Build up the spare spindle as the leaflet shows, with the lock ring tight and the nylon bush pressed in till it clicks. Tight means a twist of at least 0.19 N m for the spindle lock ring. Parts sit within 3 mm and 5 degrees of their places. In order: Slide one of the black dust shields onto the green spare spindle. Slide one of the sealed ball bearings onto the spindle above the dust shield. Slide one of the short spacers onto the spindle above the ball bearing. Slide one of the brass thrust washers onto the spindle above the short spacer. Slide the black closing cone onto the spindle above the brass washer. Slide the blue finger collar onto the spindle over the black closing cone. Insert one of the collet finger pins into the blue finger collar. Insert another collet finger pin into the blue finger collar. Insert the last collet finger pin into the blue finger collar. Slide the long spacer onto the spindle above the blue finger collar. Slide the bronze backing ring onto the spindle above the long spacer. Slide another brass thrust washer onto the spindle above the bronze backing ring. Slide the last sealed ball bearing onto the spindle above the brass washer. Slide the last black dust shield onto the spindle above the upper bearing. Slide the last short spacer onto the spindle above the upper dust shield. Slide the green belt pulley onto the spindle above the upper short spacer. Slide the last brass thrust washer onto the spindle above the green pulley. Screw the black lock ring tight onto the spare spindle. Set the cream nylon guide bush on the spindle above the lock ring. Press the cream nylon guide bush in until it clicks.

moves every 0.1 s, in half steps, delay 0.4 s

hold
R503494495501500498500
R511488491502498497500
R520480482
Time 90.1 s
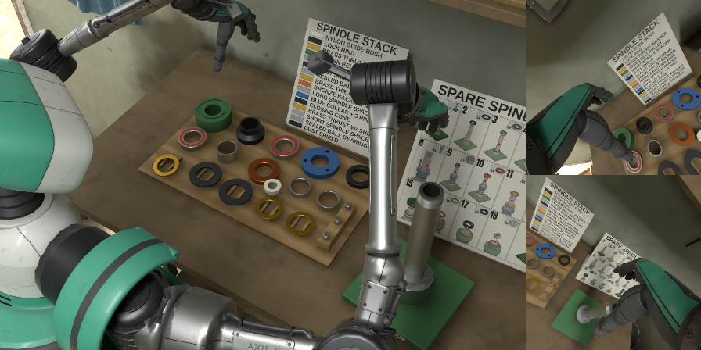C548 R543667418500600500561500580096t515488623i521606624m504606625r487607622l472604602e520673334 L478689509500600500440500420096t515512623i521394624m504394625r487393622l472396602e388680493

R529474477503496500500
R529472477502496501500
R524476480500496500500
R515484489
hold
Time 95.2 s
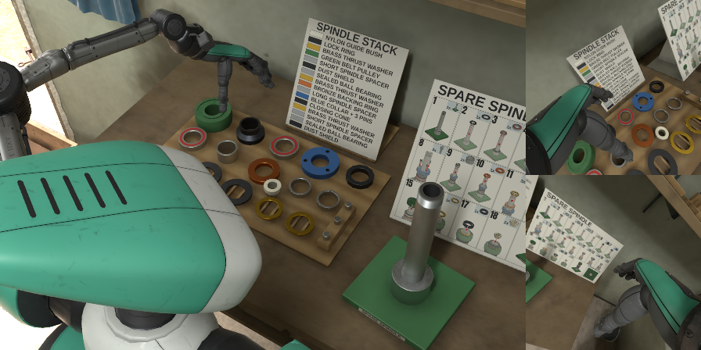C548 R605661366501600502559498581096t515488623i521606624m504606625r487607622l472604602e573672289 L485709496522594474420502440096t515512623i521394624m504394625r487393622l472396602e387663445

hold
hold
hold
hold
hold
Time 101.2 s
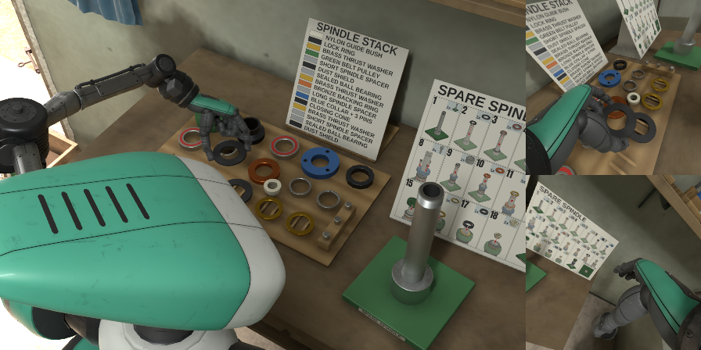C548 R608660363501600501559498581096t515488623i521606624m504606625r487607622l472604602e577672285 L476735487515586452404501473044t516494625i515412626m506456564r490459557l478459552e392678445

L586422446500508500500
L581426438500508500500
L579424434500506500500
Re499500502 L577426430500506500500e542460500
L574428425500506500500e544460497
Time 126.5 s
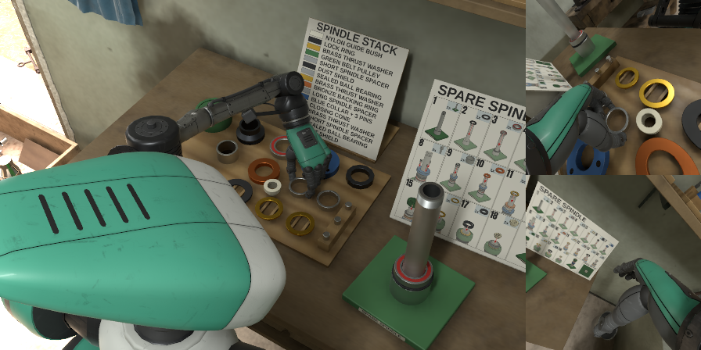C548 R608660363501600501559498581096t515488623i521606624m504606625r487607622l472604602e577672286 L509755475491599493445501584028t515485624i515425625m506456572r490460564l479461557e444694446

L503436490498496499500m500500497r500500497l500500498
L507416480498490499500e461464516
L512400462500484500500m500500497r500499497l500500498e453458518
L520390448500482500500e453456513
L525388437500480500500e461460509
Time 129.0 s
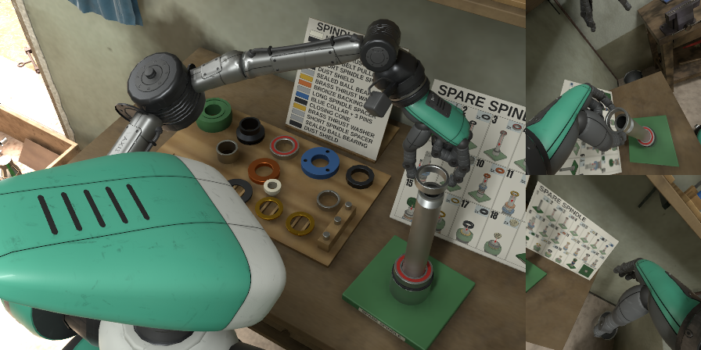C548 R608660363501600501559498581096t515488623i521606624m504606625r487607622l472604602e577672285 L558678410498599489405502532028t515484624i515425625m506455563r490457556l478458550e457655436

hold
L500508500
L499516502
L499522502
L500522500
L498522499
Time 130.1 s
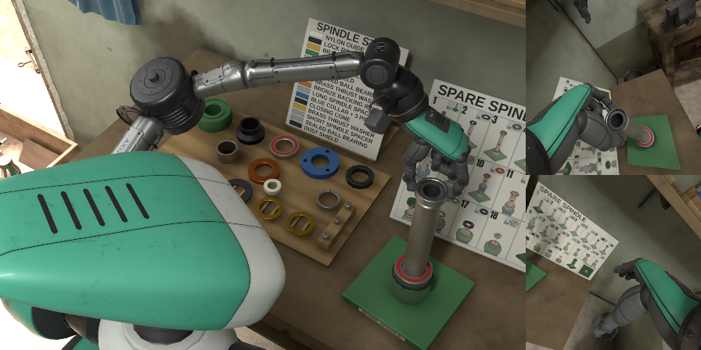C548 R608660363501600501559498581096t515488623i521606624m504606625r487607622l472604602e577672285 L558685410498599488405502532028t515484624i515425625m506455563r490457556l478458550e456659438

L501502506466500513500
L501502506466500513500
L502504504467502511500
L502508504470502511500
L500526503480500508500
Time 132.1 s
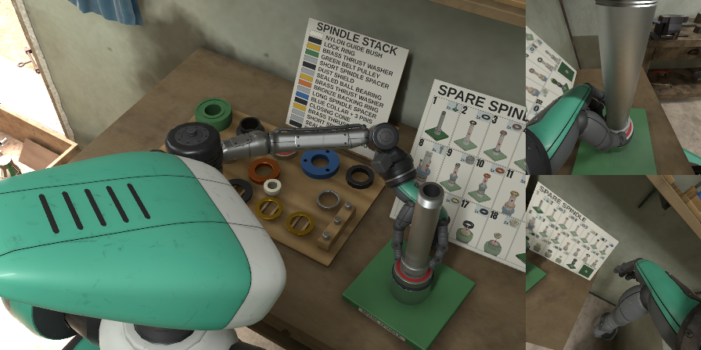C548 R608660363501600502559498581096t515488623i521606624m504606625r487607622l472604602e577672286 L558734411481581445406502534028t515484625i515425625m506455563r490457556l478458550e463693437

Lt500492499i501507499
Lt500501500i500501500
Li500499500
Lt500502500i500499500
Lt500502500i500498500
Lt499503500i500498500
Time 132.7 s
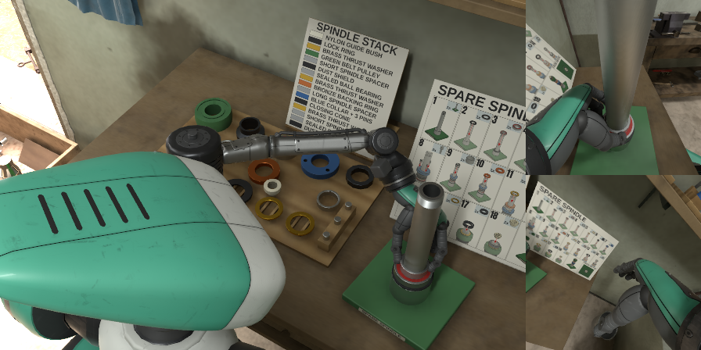C548 R608660363501600501559498581096t515488623i521606624m504606625r487607622l472604602e577672285 L558735411481581445406501534029t515484625i515425625m506455563r490457556l478458550e463693437

Lt499509500i500491500m500501504r500502504l501502502
Lt500509500i500489500m500501506r500501503l500502505
Lt500507500m500500507r500502507l500501504
Lm500500506r500500504l500501506
Lm500500505r500500504
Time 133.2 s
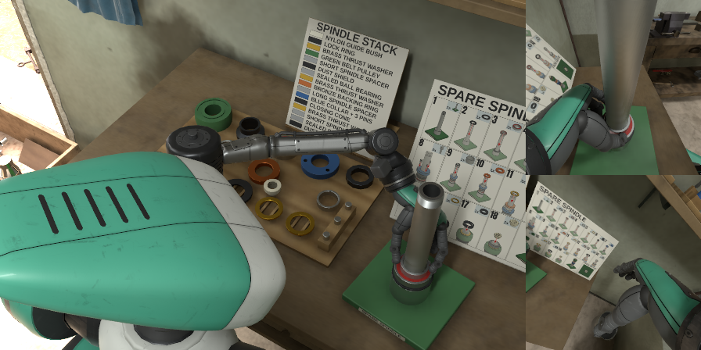C548 R608660363501600501559498581096t515488623i521606624m504606625r487607622l472604602e577672286 L558735411481581445406501534034t515487625i515422625m506455563r490457556l478458550e463693437

Lm500500504r500500502l501501504
Lr500500502
Lm500500501
L500498500r500501501
Lr500501501
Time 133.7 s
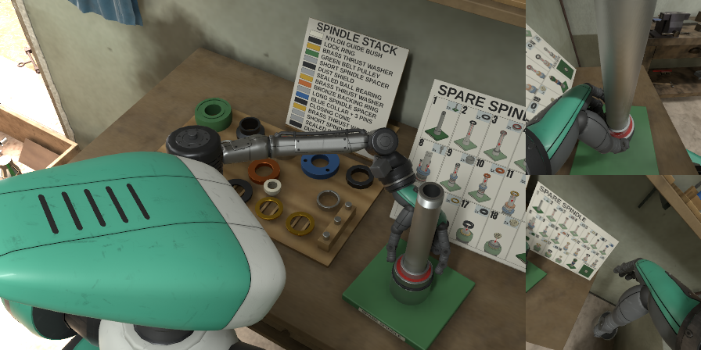C548 R608660363501600501559498581096t515488623i521606624m504606625r487607622l472604602e577672286 L558735411481581445406502534047t515496625i515411625m506456573r490458564l478461558e463693437

L499490512
L497480532
L484470557r500500501
L461466575500502500500
L440468587504504498500e456480530
L422472592507506497500e442478537
L408478591511508495500e429482540
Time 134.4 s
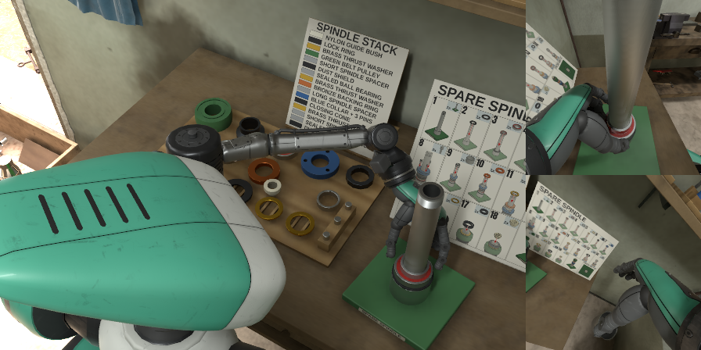C548 R608660363501600501559498581096t515488623i521606624m504606625r487607622l472604602e577672286 L558733414481581445406502534047t515496625i515411625m506456574r490460565l479461559e463692437

L400486588512510497500e423490536
L398490584513512495500e423494528
L396496580513512495500e422494523
L392500575512510494500e419492521
L390504574512510494500
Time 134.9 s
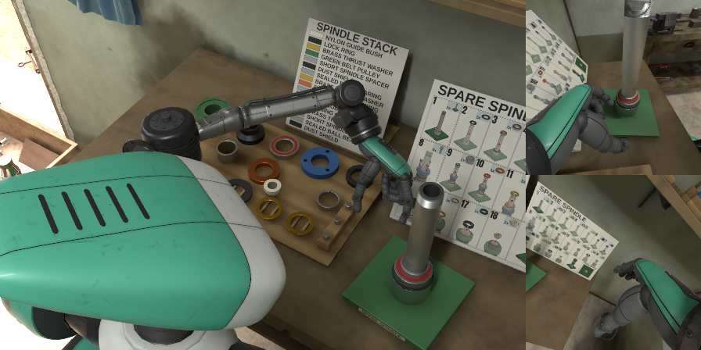C548 R608660363501600501559498581096t515488623i521606624m504606625r487607622l472604602e577672286 L539726437481585450408502538047t515496625i515411625m506456574r490460566l479461559e446687446

L389506573512512494500
L388510570513512495500
L388514567515512493500e424496500
L385516565513510492500e425492498
L385518565513510492500
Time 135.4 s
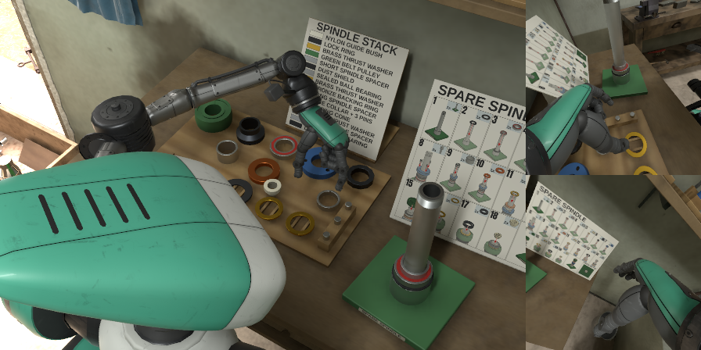C548 R608660363501600501559498581096t515488623i521606624m504606625r487607622l472604602e577672286 L512726458483591462412502547047t515496625i515411625m506456574r490460566l479461559e425686451

L384522562512510494500
L385524560512512494500
L385526558510512493500
L383528557510510493500
L383532557510510493500e459500485
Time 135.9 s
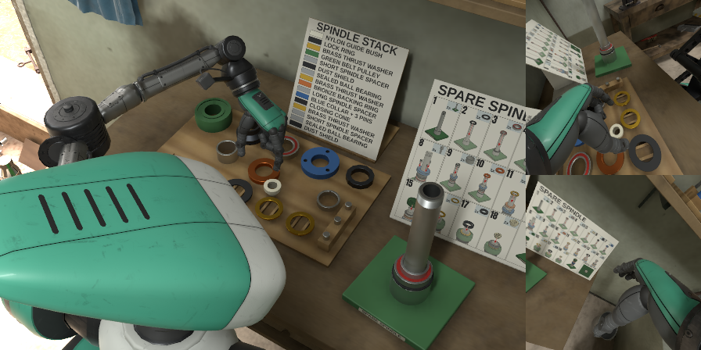C548 R608660363501600501559498581096t515488623i521606624m504606625r487607622l472604602e577672286 L482730475486596475416502555047t515496625i515411625m506456574r490460566l479461559e406686449

L388532553509510494500e469496488
L399530545506508495500
L416526538504506498500
L436520531
L459512520
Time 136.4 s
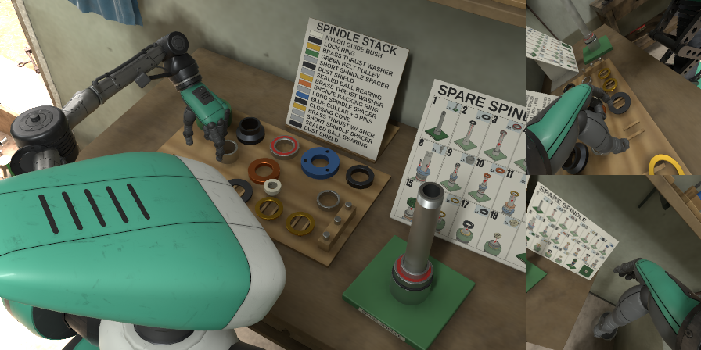C548 R608660363501600502559498581096t515488623i521606624m504606625r487607622l472604602e577672286 L455737488491598485421502562047t515496625i515411625m506456574r490460566l479461559e396687446

L481506509
L496500502
hold
hold
hold
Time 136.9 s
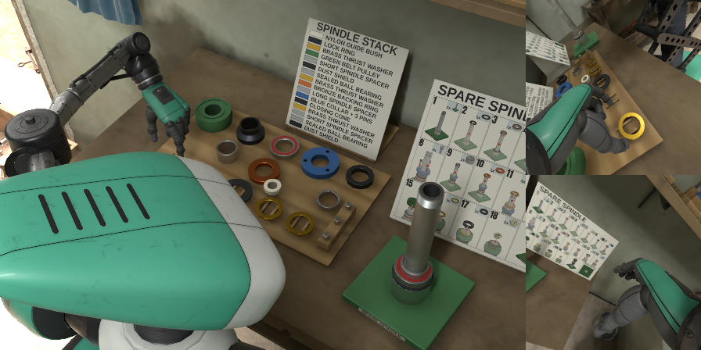C548 R608660363501600501559498581096t515488623i521606624m504606625r487607622l472604602e577672286 L435743497493599488424502565047t515496625i515411625m506456574r490460566l479461559e394688445

L501516498500492500500
L501534496500486500500
L497548493500484500500
L497548493500486500500
L498542496
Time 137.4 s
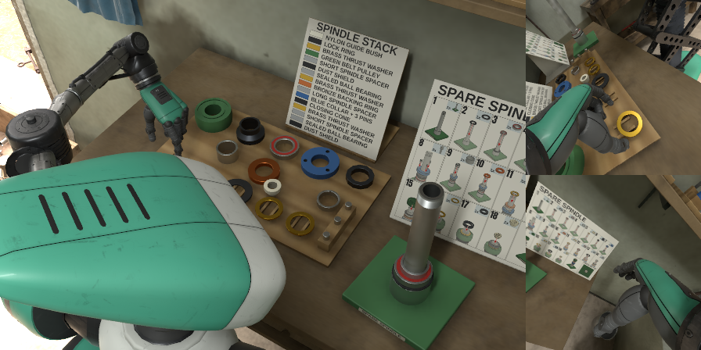C548 R608660363501600501559498581096t515488623i521606624m504606625r487607622l472604602e577672286 L435743497492599488424502565047t515496625i515411625m506456574r490460566l479461559e394688445

L500532497501496498500
L500518497
hold
Lt500499500
hold
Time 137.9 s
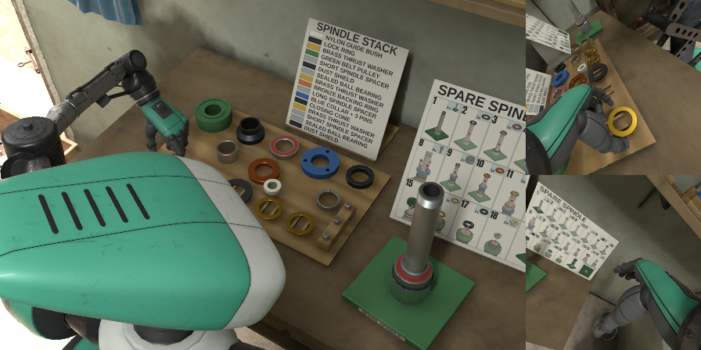C548 R608660363501600501559498581096t515488623i521606624m504606625r487607622l472604602e577672286 L434753496493599487417501556047t515496625i515411625m506456574r490460566l479461559e392691444

Lt501498500i500503500
Lt501493500i500509500
Lt500488500i500512500
Li500505500
Lt500489500i500505500
Lt501496500i501504500r500500499
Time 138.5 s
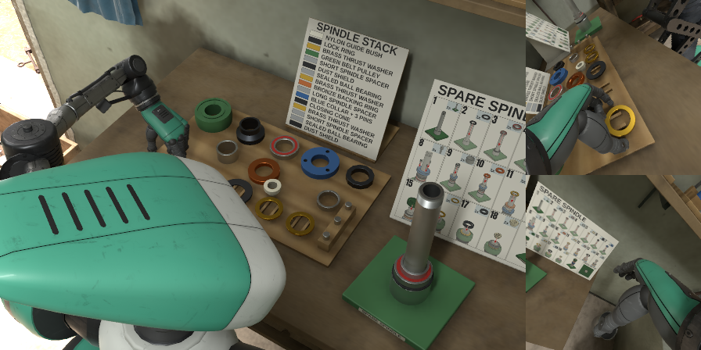C548 R608660363501600502559498581096t515488623i521606624m504606625r487607622l472604602e577672286 L434755496493599488417501556046t515496624i515413625m506456574r490460566l479461559e391692444

Lt501492500i501511499m500500497r500500497l500499498
Lt501487499i501515498l501500497
Lt501486499m500500497r500500497l501500497
Lt501483499i501514498m500500497r500500497l501500497
L501502498m500500497r500500497
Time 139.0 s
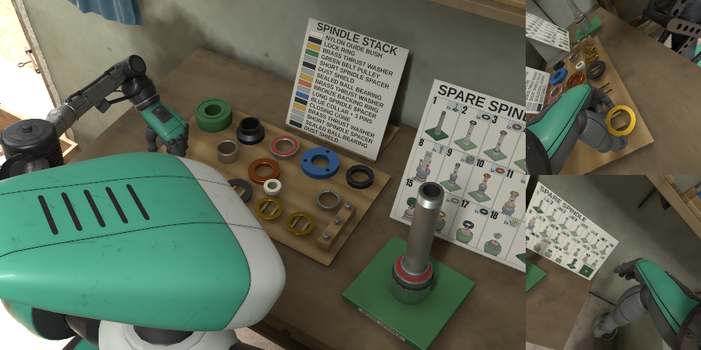C548 R608660363501600502559498581096t515488623i521606624m504606625r487607622l472604602e577672286 L434755496493599489417501556036t515491624i515422626m506456573r490459565l479461559e391692444

L501496498m500500497r500500497l500500498
L501488498t501483498m500500497r500500497l500500498
L500478500
L500472500i502515497m500500497r500499497l500499498
L500478500
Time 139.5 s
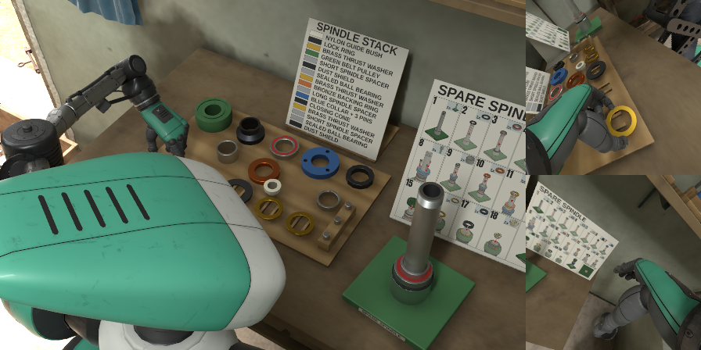C548 R608660363501600501559498581096t515488623i521606624m504606625r487607622l472604602e577672286 L434755496493599488417501556035t515490625i515424625m506456568r490460560l479461555e391692444

Lm500500497
Lm500499498r499499499l500499499
hold
L500500500499500502500
L506500509493500507500r500499499l500499499
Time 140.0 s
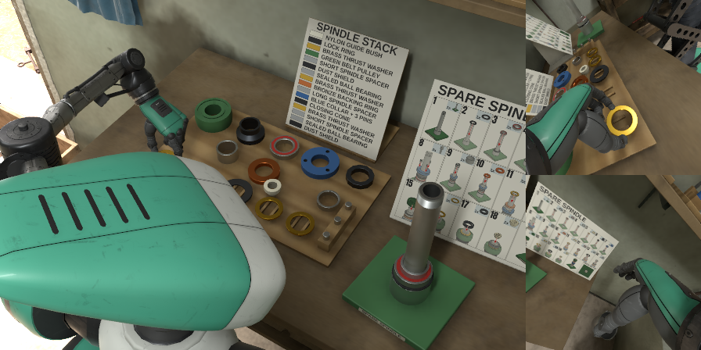C548 R608660363501600502559498581096t515488623i521606624m504606625r487607622l472604602e577672286 L434750496494599488417502556034t515489624i515424625m506456564r491459557l479460552e390690443

L514500518486500510500
L523506524482500512500
L519512521483500513500
L513514512489502509500
L503514502
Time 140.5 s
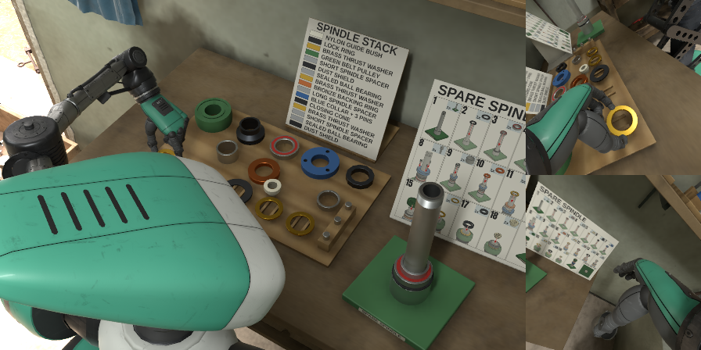C548 R608660363501600502559498581096t515488623i521606624m504606625r487607622l472604602e577672286 L435751498491598483417502556034t515489624i515424625m506455563r490458556l478458551e397691446

L498510499
L498504499502500501500
hold
hold
Lt500488499i501511498
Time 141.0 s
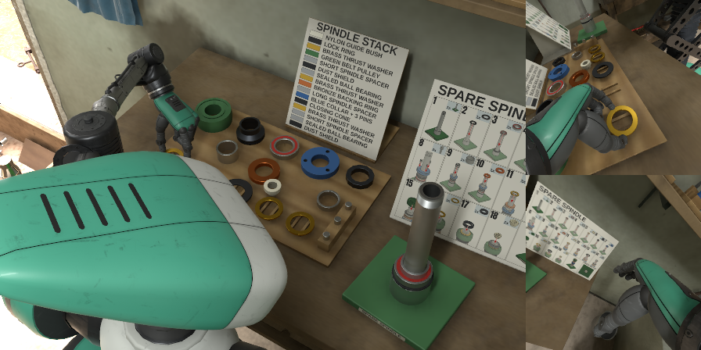C548 R608660363501600501559498581096t515488623i521606624m504606625r487607622l472604602e577672286 L438754500485595474417502556034t515489624i515424625m506455563r490458556l478458551e416694449

Lt500496500i500504500
Lt500501500i500499500
Lt500501500i500499500
Lt500502500i500499500
Lt500502500i500498500
Lt500505500i500493500m500500502r500501502l500501501
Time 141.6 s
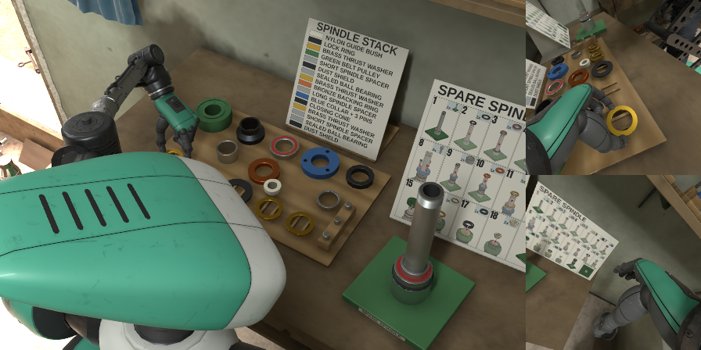C548 R608660363501600501559498581096t515488623i521606624m504606625r487607622l472604602e577672286 L438754500485596475417502556035t515490624i515423626m506455563r490458556l478458551e416694449

Lt500506500i500489500m500501506r500503503
Lt500503500m500502507r500502506l500501504
Lm500501507r500501504l501501503
Lm500500505r500500503l501501506
Lm500500504r500500502
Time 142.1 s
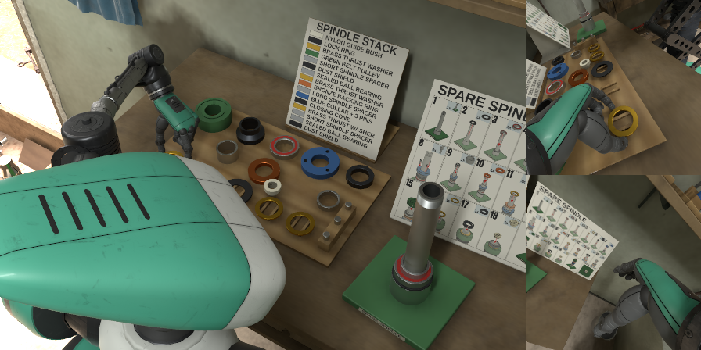C548 R608660363501600501559498581096t515488623i521606624m504606625r487607622l472604602e577672286 L438754500485596475417502556040t514493624i515420626m506455563r490458556l478458551e416694449

L500498500t500499500r500500502l500501504
Lr500500502l500500502
Lr500500502
Lr500500502
L500498500r500500502
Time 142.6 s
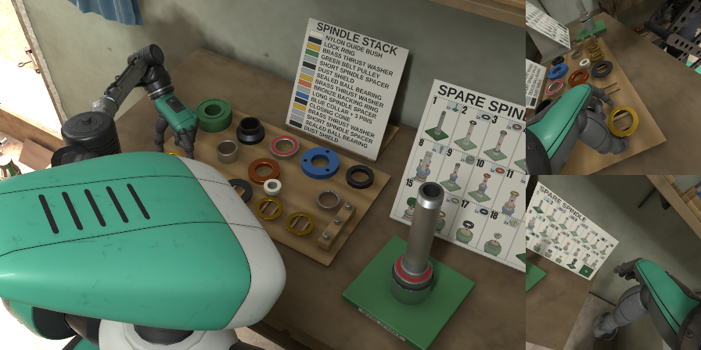C548 R608660363501600501559498581096t515488623i521606624m504606625r487607622l472604602e577672286 L438754500485596475417502556047t515496624i515411626m506457574r490460563l479461558e416694449

L499492502
L499484502
L499472502
L498460503
L498454506
L499456504
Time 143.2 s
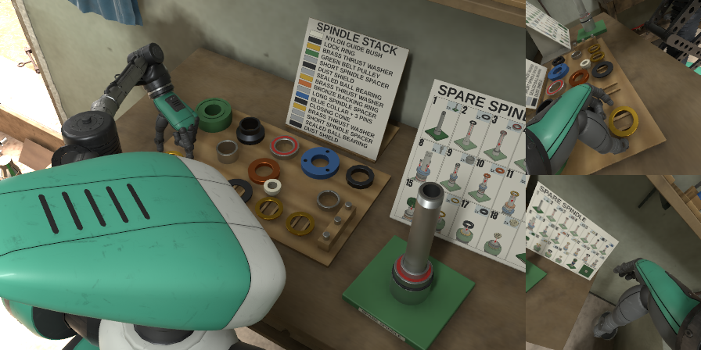C548 R608660363501600501559498581096t515488623i521606624m504606625r487607622l472604602e577672286 L438752500485596475417502556046t515495624i515411626m506457574r490460566l478460559e416693450

L500472503
hold
hold
hold
L499516494
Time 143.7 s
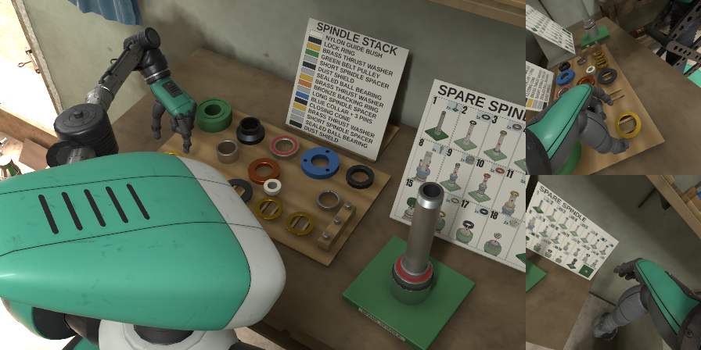C548 R608660363501600501559498581096t515488623i521606624m504606625r487607622l472604602e577672286 L438743501485596475417502556046t515495624i515411626m506457574r490460566l478460559e414689450

L497534490
L493546485e474514496
L492548487e476512495
L493542490e486512495
L496532492
L500516497501500498500
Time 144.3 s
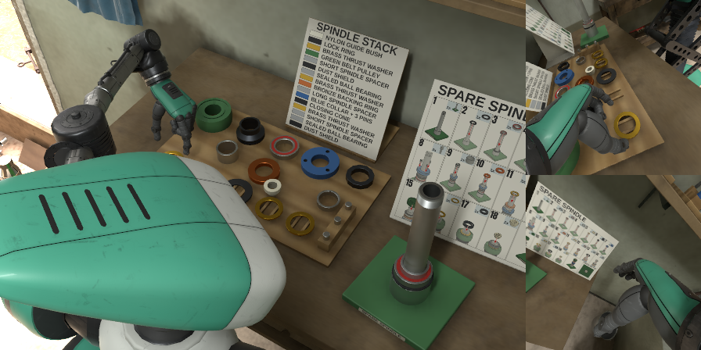C548 R608660363501600501559498581096t515488623i521606624m504606625r487607622l472604602e577672286 L437747500485596475417502556046t515495624i515411626m506457574r490460566l478460559e411691449

hold
L500500500
hold
hold
Lt500497500i500502500
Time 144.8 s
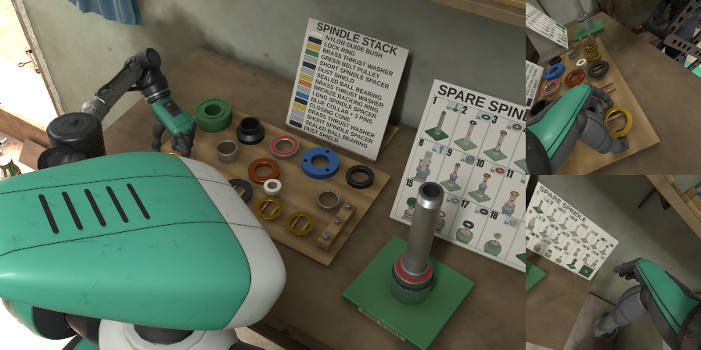C548 R608660363501600501559498581096t515488623i521606624m504606625r487607622l472604602e577672286 L436755498485596475417502556046t515495624i515411626m506457574r490460566l478460559e409693449

Lt500491500i500507500
Lt500488500i500511500
Lt500499500i500502500
Lt500496500i500503500m500500499r500500499
Lt500490499i501509499m500500497r500500497l500500498
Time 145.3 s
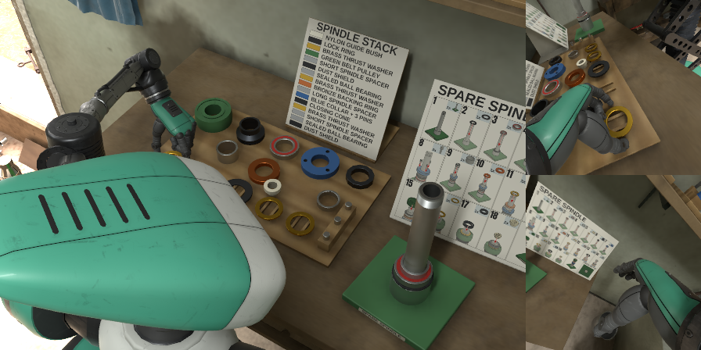C548 R608660363501600501559498581096t515488623i521606624m504606625r487607622l472604602e577672286 L436755498485596475417501556045t515495624i515412626m506457574r490460566l478460559e409693449

Lt500485499i501514499l501500497
Lm500500497r500500497
L500498500t500484498i501515498m500500497r500500497l501499498
L501484498m500500497r500500497l500500498
L505466496t501484498m500500497r500500497l500500498
L518444488500498500500m500500497r500500497l500500498
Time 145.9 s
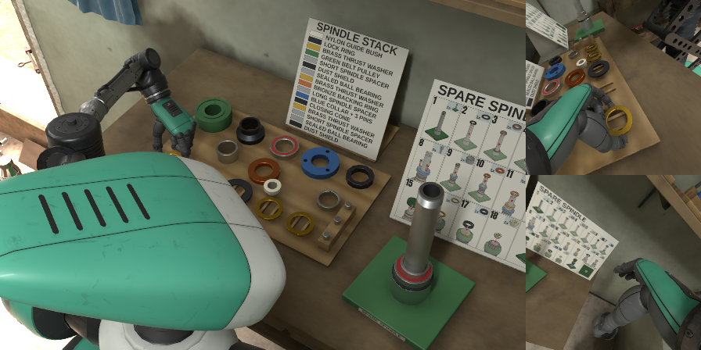C548 R608660363501600501559498581096t515488623i521606624m504606625r487607622l472604602e577672286 L436755498485596475417501556036t515489624i515418625m506457572r490460564l479460557e409693449

L536428477500496500500
L557418462500492500500m500500497r500499498l500499498
L572416451498490499500
L582418443498490499500
L585422440498490499500m500499498r499499499l500499498e482474497
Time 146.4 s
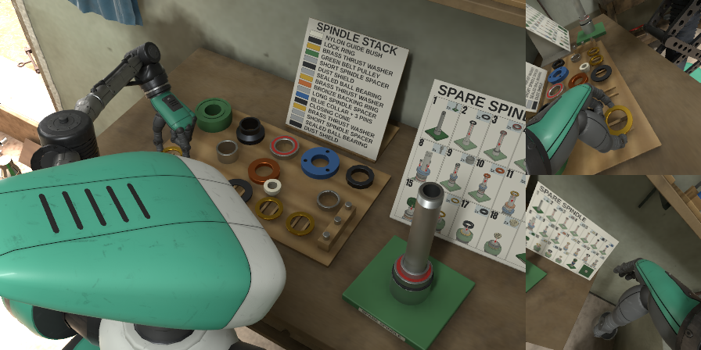C548 R608660364501600501559498581096t515488623i521606624m504606625r487607622l472604602e577672286 L438749497485596475417501556035t515488624i515419625m506457567r490460559l479460554e405691448

L587426437500490500500
L587428437500490500500
L588432435498492499500m500499500r500498499
L589434434498492499500
L591436435498490499500
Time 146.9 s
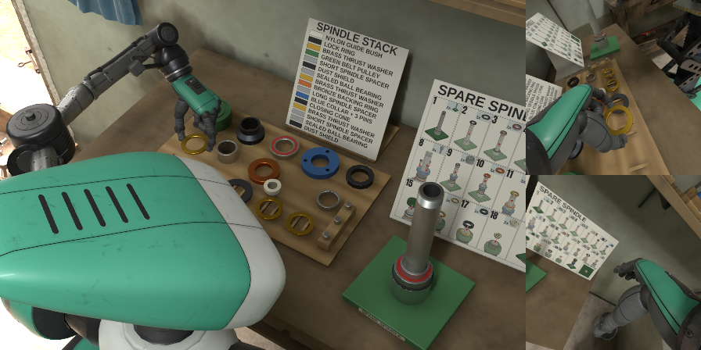C548 R608660363501600501559498581096t515488623i521606624m504606625r487607622l472604602e577672286 L458727484487596474413501549035t515488624i515419625m506456563r490459557l478459551e395683446

L592436433498490499500e529480508
L591440432498490499500e537476510
L590440429500490500500e545476510
L590440429501492498500e550478509
L590444429501492498500e556476508
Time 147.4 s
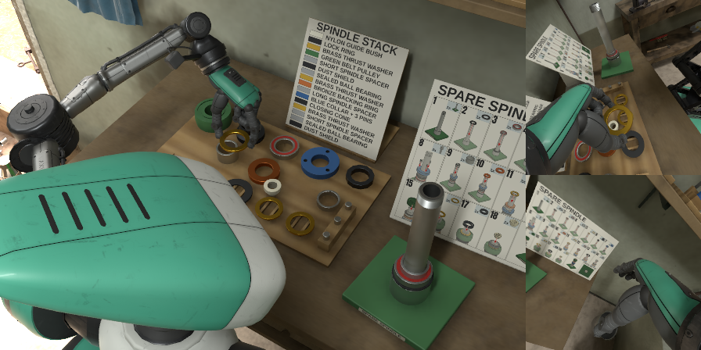C548 R608660363501600501559498581096t515488623i521606624m504606625r487607622l472604602e577672286 L482710468489596473409501541036t515488624i515419625m506455563r490457556l478458551e401680448

L591446428501490498500e564476507
L592448426500490500500e568472502
L592450426498492499500e573470498
L592452426498492499500e575462492
L594456424501490498500
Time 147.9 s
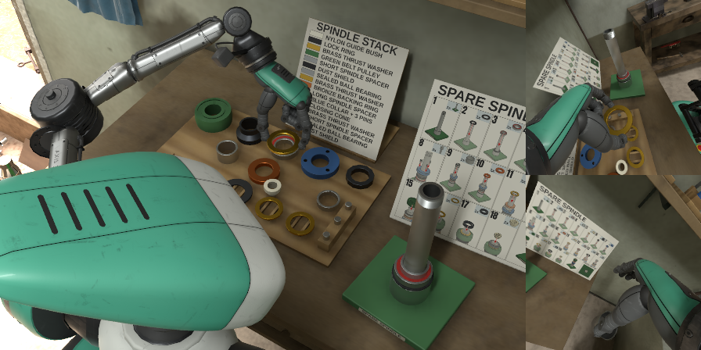C548 R608660363501600501559498581096t515488623i521606624m504606625r487607622l472604602e577672286 L506695450491596473406502534036t515488624i515419625m506455563r490457556l478458551e414674450

L595456423501490498500
L595464423501492498500
L595472423498492499500e587470469
L590482429500492497500e582474465
L581494438e570478464
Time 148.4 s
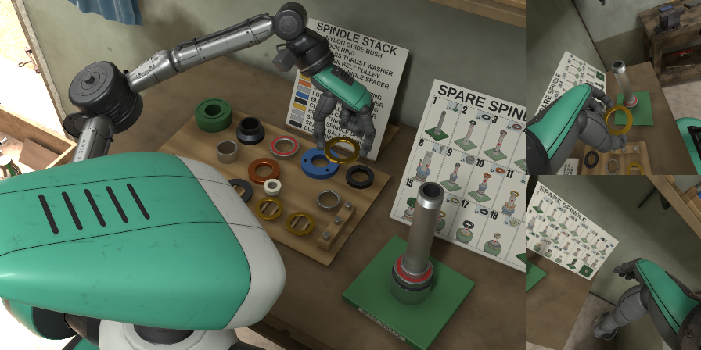C548 R608660363501600501559498581096t515488623i521606624m504606625r487607622l472604602e577672286 L530682431494596472404501527036t515488624i515419625m506455563r490457556l478458551e435665448

L564504452501498498500e557492469
L545514468e541500478
L523520485
L510514497
L499512502
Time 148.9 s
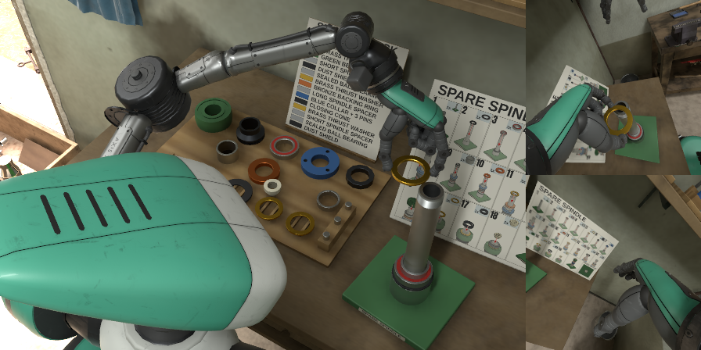C548 R608660363501600501559498581096t515488623i521606624m504606625r487607622l472604602e577672286 L553677413495596471402502522036t515488624i515419625m506455563r490457556l478458551e455659439

hold
hold
hold
L499506502500492500500
L498512503500482500500
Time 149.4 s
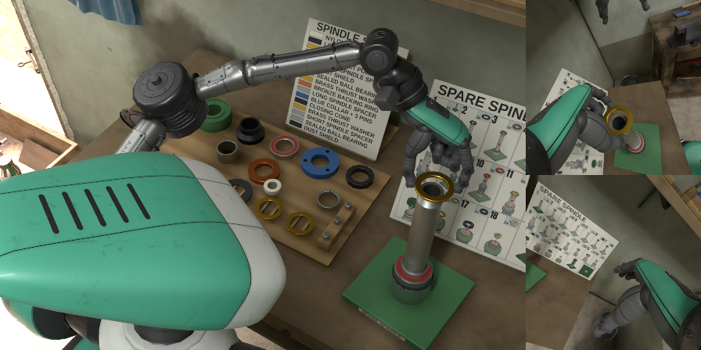C548 R608660364501600501559498581096t515488623i521606624m504606625r487607622l472604602e577672286 L558681410496596471402502522036t515488624i515419625m506455563r490457556l478458551e457660438

L496514502500470500500
L496512499500462500500
L496512499500458500500
L496510499500460500500e473466500
L497506500500472500500e484476498
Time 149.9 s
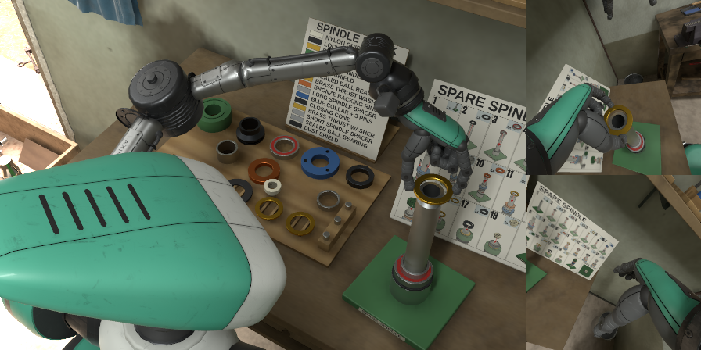C548 R608660363501600501559498581096t515488623i521606624m504606625r487607622l472604602e577672286 L558683411499596471401502510036t515488624i515419625m506455563r490457556l478458551e454660440

hold
L500500500
hold
hold
hold
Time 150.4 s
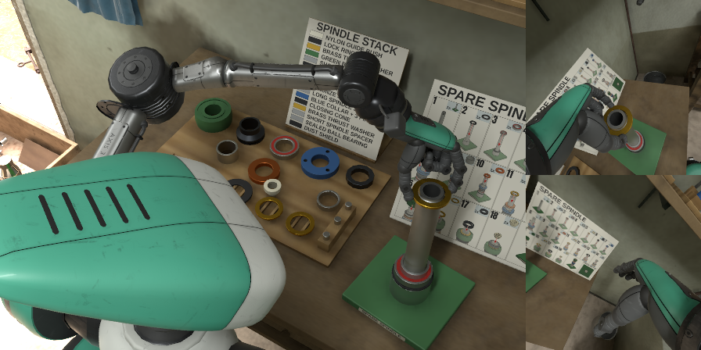C548 R608660363501600501559498581096t515488623i521606624m504606625r487607622l472604602e577673286 L557685410507596472401502483036t515488624i515419625m506455563r490457556l478458551e449655440

L499502502488500496500
L499506504476500495500
L498508506469500495500
L499506504469500495500
L499506504469498495500
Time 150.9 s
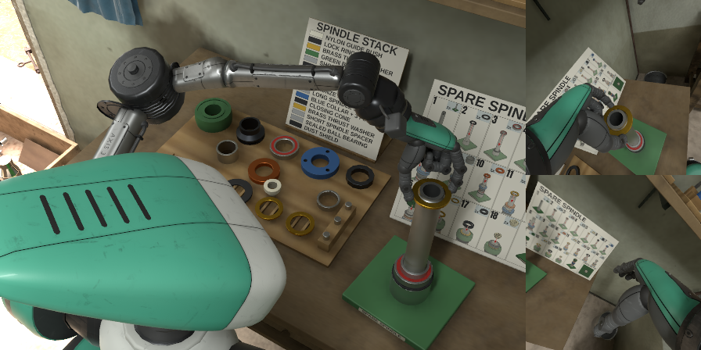C548 R608660363501600502559498581096t515488623i521606624m504606625r487607622l472604602e577672286 L558685410508595469401502483036t515488624i514419625m506455563r490457556l478458551e448655441

L499510504471498496500
L499526502482500497500
L500548500493500500500e493524507
L500572497497498500500e490526507
L498588499500496500500e490532507
